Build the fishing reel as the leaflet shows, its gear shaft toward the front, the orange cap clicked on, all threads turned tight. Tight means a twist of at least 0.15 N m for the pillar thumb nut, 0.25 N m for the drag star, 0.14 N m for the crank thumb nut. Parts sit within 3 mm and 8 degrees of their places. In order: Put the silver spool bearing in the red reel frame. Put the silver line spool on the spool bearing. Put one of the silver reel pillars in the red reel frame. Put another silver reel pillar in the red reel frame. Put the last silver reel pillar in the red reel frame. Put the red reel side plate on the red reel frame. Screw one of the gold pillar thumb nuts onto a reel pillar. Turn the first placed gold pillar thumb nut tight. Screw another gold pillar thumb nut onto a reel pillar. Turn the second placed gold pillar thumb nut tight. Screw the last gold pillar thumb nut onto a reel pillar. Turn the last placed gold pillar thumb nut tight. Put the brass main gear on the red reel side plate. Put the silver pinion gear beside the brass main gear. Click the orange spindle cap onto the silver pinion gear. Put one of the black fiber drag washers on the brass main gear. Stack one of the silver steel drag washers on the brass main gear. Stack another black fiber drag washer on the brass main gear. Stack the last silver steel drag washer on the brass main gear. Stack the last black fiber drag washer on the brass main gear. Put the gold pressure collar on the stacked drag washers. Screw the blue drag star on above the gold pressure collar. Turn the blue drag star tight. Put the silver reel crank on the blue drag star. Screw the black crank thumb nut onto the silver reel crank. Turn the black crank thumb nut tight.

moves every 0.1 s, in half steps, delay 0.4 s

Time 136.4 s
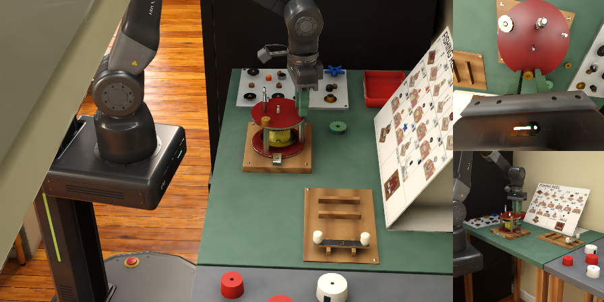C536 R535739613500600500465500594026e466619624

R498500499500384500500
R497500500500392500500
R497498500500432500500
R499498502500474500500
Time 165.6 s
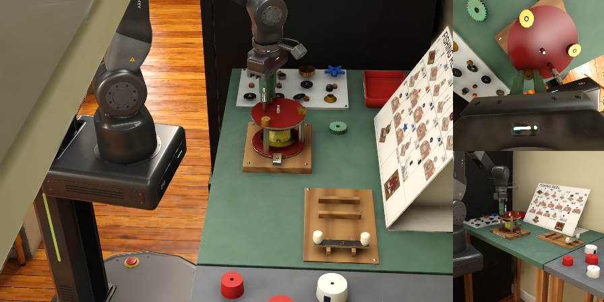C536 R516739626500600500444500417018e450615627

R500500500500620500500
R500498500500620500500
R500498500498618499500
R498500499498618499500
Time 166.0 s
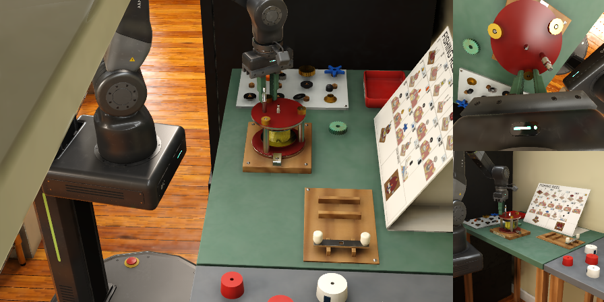C536 R516739626500600500402500478018e450615627

R498500499500620500500
R498500499500620500500
R498500499500620500500
R500500500500620500500
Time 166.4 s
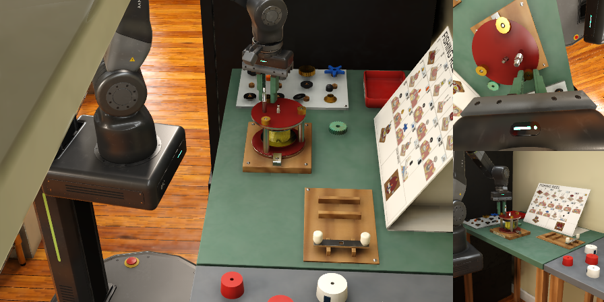C536 R516739626500600500420500560018e450615627

R500500500498620499500
R500500500498618499500
R500500500500618500500
R500500500500620500500
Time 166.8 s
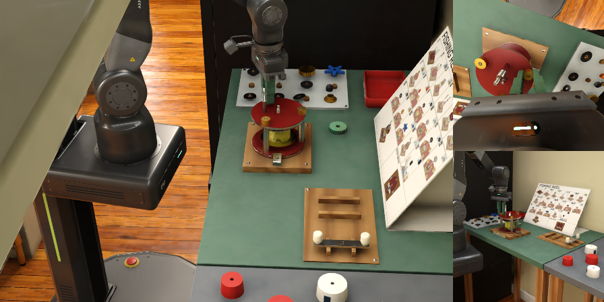C536 R516739626500600500496500600018e450615627

R500500500500620500500
R500500500500620500500
R500500500498620499500
R500500500498620499500
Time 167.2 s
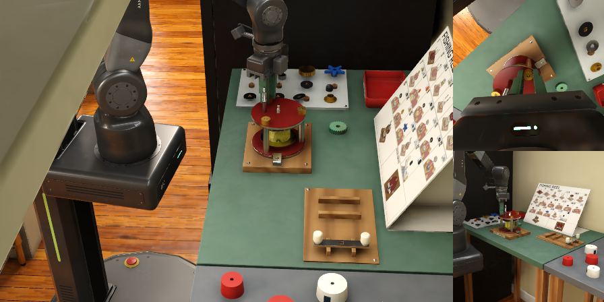C536 R516739626500600500574500567018e451615627

R500500500500618500500
R500500500500618500500
R500500500500620500500
R500500500500612500500
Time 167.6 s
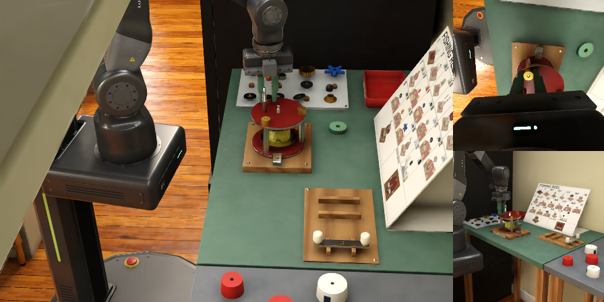C536 R516739626500600500599500485018e451615627

R500500500500570500500
R500498500500526500500
hold
hold
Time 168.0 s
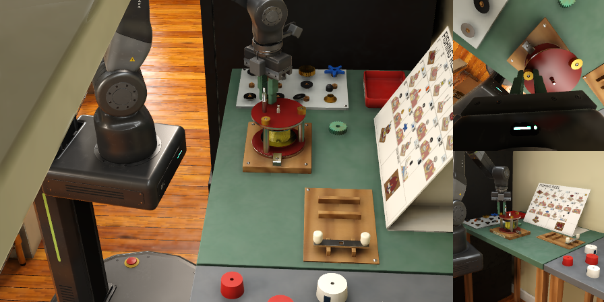C536 R516739626500600500554500416018e451615627

R500498500500500500510
R500498500500500500508
hold
hold
R498500499500492500500
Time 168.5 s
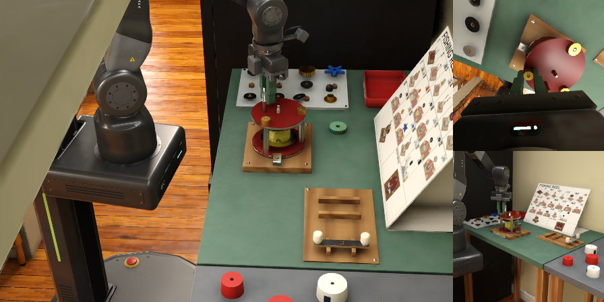C536 R516739626500600500544500410018e451615627

R498500499500454500500
R498500499500412500500
R498500499500390500500
R498500499500384500500
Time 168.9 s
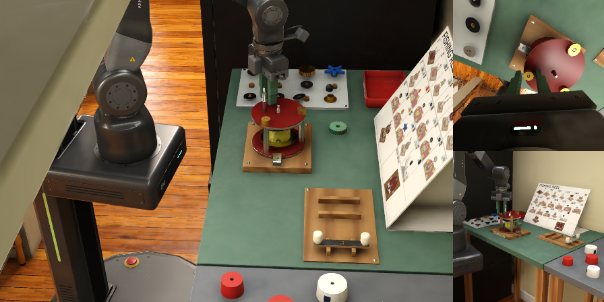C536 R516739626500600500546500411026e451615627

R497500500500384500500
R499500502500384500500
R500498500500386500500
R498498499500386500500
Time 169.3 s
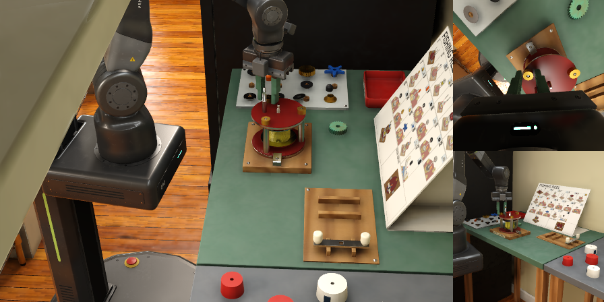C536 R516739626500600500593500464026e451615627

R498500499500384500500
R498500499502384501500
R500500500502386501500
R500500500500386500500
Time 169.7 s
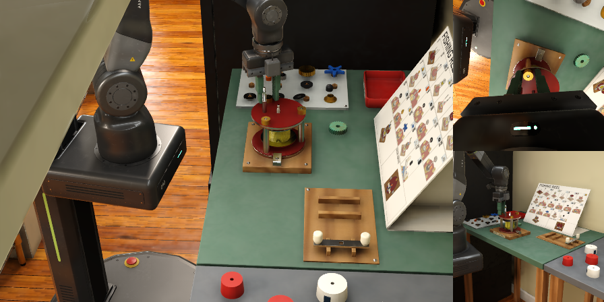C536 R516739626500600500589500546026e450615627

R498500499500384500500
R498498499500384500500
R498498499500386500500
R500498500500386500500
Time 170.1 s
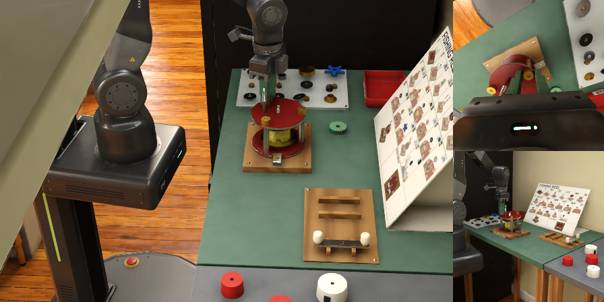C536 R516739626500600500524500597026e450615627

R500500500500384500500
R500500500500384500500
R498500499500386500500
R498500499500386500500
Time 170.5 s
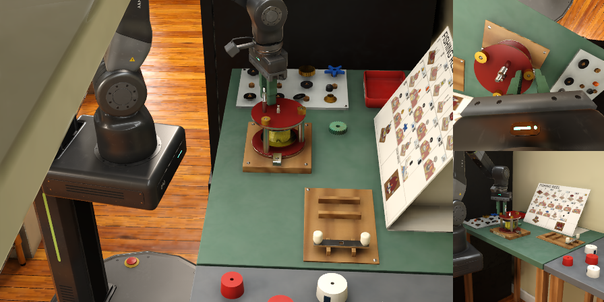C536 R516739626500600500443500582026e450615627

R498500499500384500500
R498498499500384500500
R497498500500386500500
R500500500500386500500
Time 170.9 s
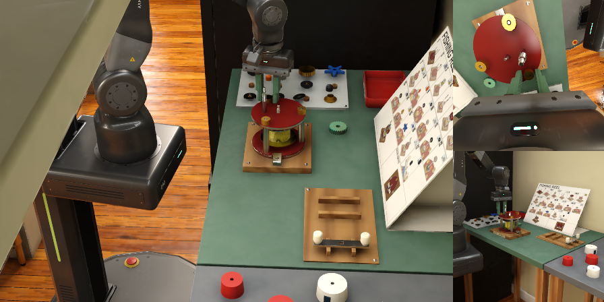C536 R516739626500600500401500512026e451615627

R500500500500384500500
R500500500500392500500
R498498499501432498500
hold
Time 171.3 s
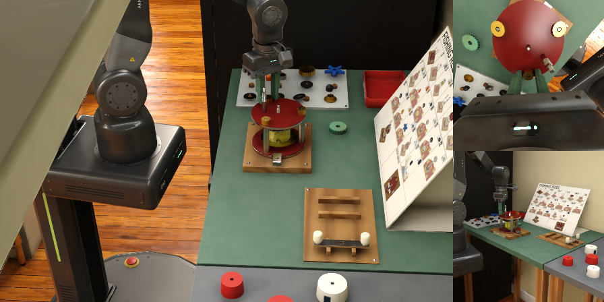C536 R516739626500600500425500434026e451615627

R498500499500496500500
hold
R499500502500500500473
hold
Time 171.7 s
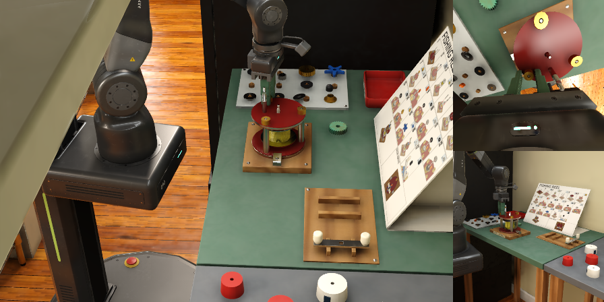C536 R516739626500600500468500405026e450615626

R498498499
hold
R500498500500508500500
R500498500500548500500
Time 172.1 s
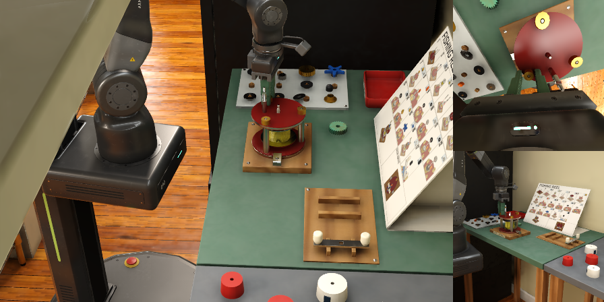C536 R516739626500600500468500405019e450615627

R500498500500590500500
R500498500500610500500
R500498500500614500500
R500498500500616500500
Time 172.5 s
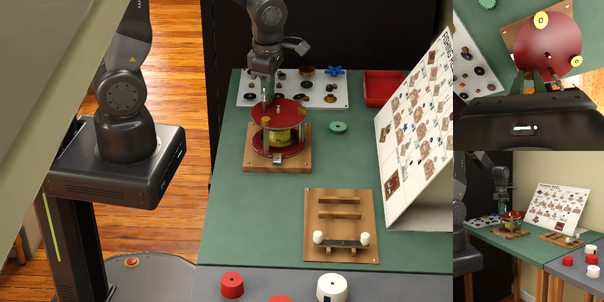C536 R516739626500600500455500411018e450615627

R500498500500616500500
R500498500500614500500
R500498500500614500500
R500498500498616499500
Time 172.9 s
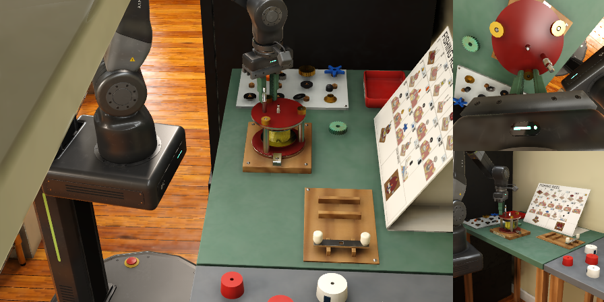C536 R516739626500600500404500473018e451615627

R500498500498616499500
R500500500500614500500
R500500500500614500500
R500498500500616500500
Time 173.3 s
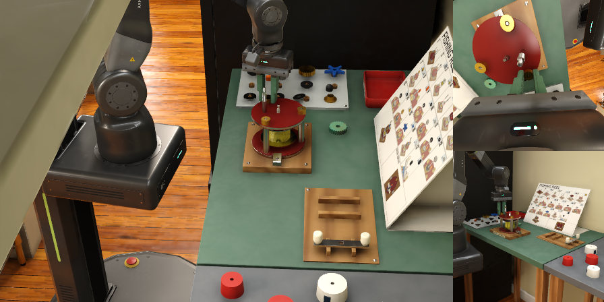C536 R516739626500600500416500554018e450615627

R500498500498616499500
R500498500498616499500
R500500500498614499500
R500500500500614500500
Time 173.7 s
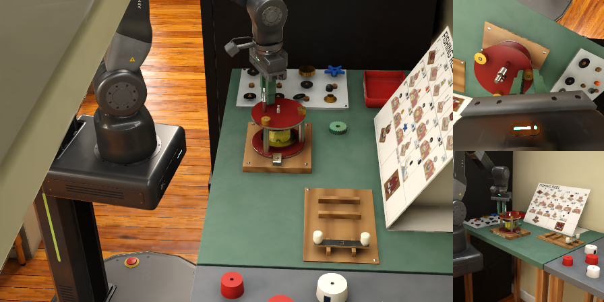C536 R516739626500600500484500599018e451615627

R500500500500616500500
R500500500498616499500
R500500500498616499500
R500500500500614500500
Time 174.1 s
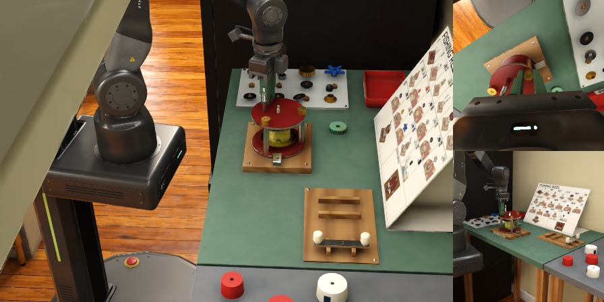C536 R516739626500600500563500577018e451615627

R500500500500614500500
R500500500498616499500
R500500500498616499500
R500500500500614500500
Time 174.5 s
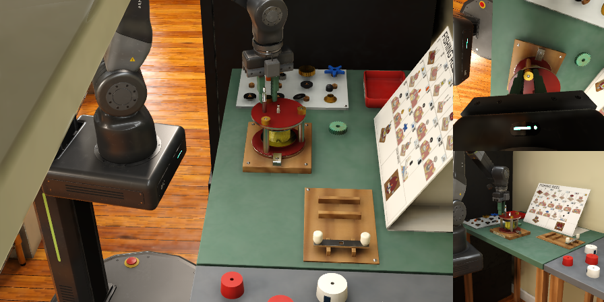C536 R516739626500600500600500504018e451615627

R500500500500608500500
R500500500498568499500
R500500500498526499500
hold
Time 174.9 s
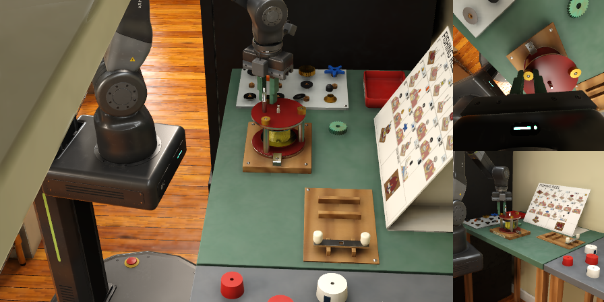C536 R516739626500600500569500428018e451615627

hold
R500498500500500500510
R500498500500500500508
hold
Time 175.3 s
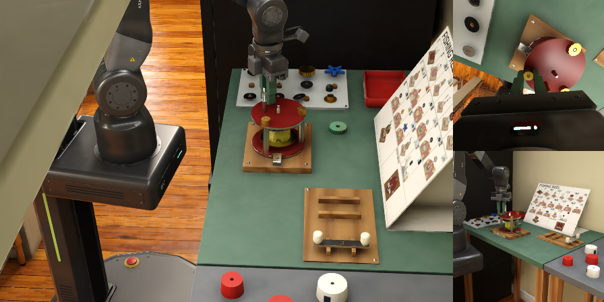C536 R516739626500600500544500410018e451615627

R498500499
R498500499500492500500
R498500499500452500500
R498500499500410500500
R498500499500388500500
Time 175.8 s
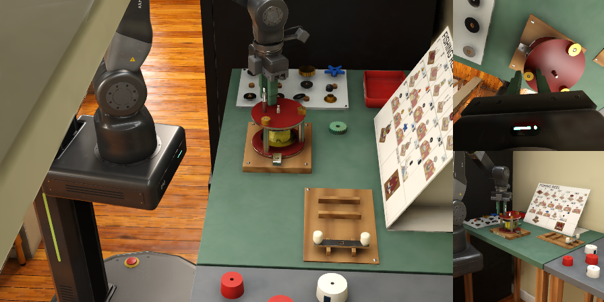C536 R516739626500600500544500410026e451615627

R498498499500384500500
R498498499500384500500
R499500502502384501500
R499500502502382501500
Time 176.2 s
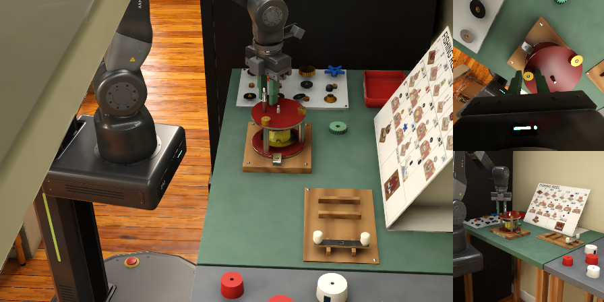C536 R516739626500600499578500437026e451615627

R498500499500384500500
R498500499500384500500
R498500499500384500500
R500498500500384500500
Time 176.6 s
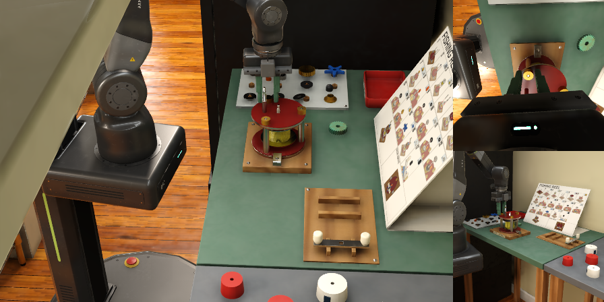C536 R516739626500600500598500518026e451615627

R498498499500384500500
R500498500500384500500
R498500499500384500500
R498500499499382502500
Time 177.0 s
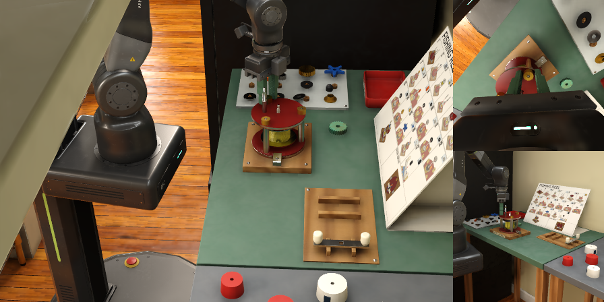C536 R516739626500600500551500586026e450615627

R498500499499382502500
R500500500500384500500
R500500500500384500500
R498498499500384500500
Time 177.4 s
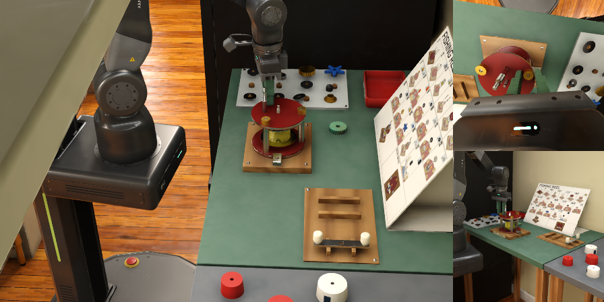C536 R516739626501600500469500595026e450615627

R498498499500384500500
R500500500500384500500
R500500500500392500500
R500500500500430500500
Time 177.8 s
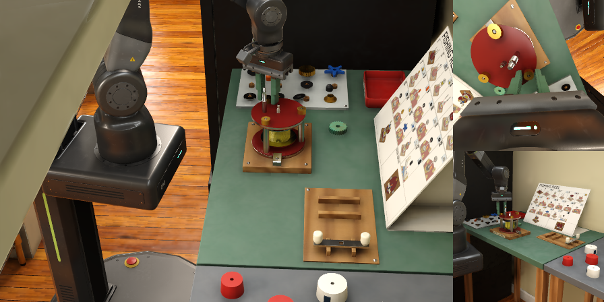C536 R516739626500600500408501538026e450615627

hold
hold
hold
R497498500500500500473
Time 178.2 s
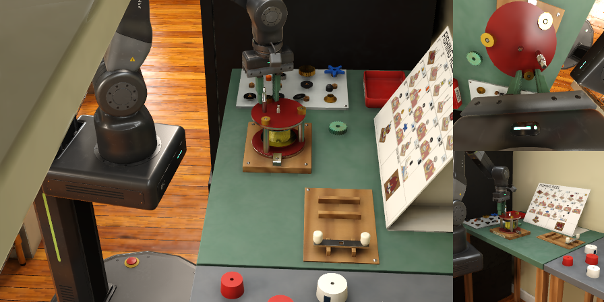C536 R516739626500600500408500461026e451615627

hold
hold
hold
hold
hold
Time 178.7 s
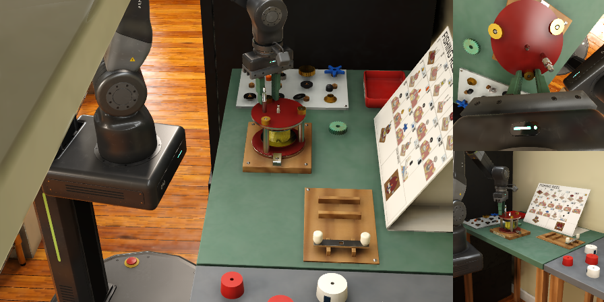C536 R516739626500600500410500456026e450615627

R500500500500524500500
R500500500500568500500
R500500500500598500500
R498500499500608500500
R498500499500610500500
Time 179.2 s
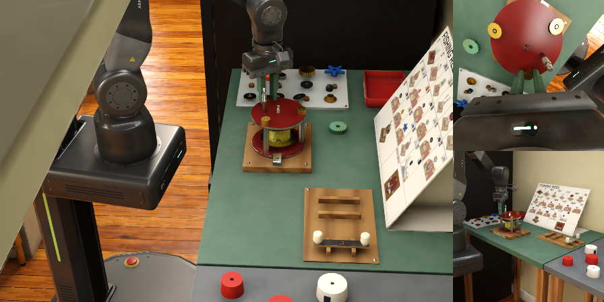C536 R516739626500600500409500458018e450615627

R498500499500612500500
R498500499500610500500
R498500499500610500500
R498500499500610500500
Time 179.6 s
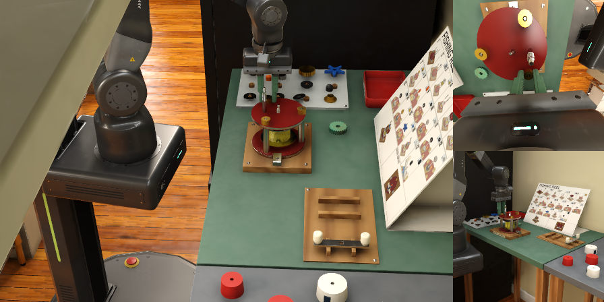C536 R516739626500600500404500527018e450615627

R498500499500610500500
R498500499498610499500
R498500499498610499500
R498500499500610500500
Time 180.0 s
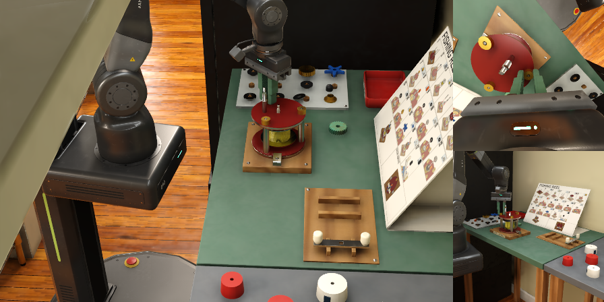C536 R516739626500600500453500588018e451615627

R498500499500610500500
R498500499500610500500
R500500500500612500500
R500500500500612500500
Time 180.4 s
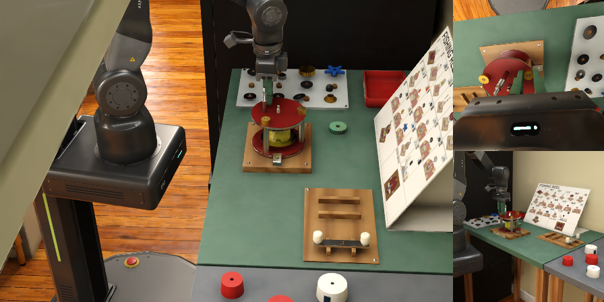C536 R516739626500600500531500595018e451615627

R500500500500610500500
R500500500500610500500
R500500500500610500500
R500500500500586500500
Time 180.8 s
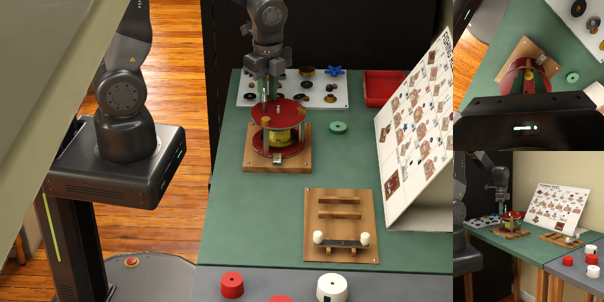C536 R516739626500600500591500542018e451615627

R500500500500546500500
hold
hold
hold
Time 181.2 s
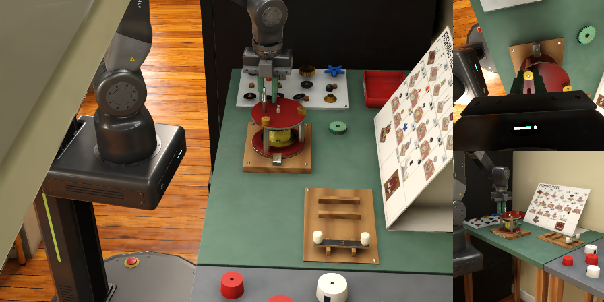C536 R516739626500600500594500466019e451615627

R498500499498500499510
R498500499498500499507
hold
hold
